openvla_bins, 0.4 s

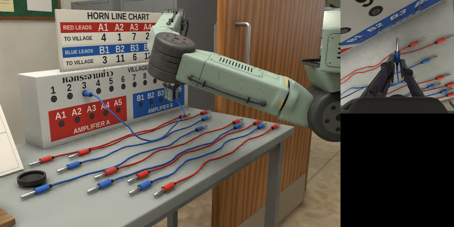R 7 -63 1156, -2 95 30, 91 -11 40, 12. Base. Camera 324, -1 -97 -25

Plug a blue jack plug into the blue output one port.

106 135 111 127 73 113 1 128 128 128
